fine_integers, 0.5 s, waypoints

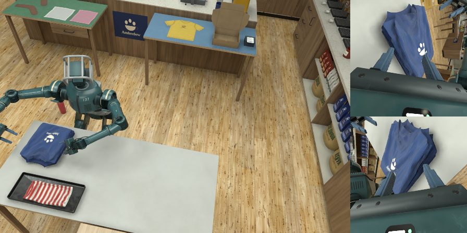R 489 -370 950, -6 80 -60, 58 -46 -67, 67. L 490 13 952, -6 -80 -59, -58 -45 68, 68. Base. Camera 1459 888 2618, -66 -6 -75, -18 98 7
48866,-36981,95032,-21106,-7148,-2838,6715,49009,1344,95191,20992,-7119,2816,6750,0,0,0

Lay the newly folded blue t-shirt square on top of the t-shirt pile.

46252,-37188,98407,-20725,-9339,-4043,7415,46222,1616,98520,20604,-9395,4137,7450,-6,-1,0
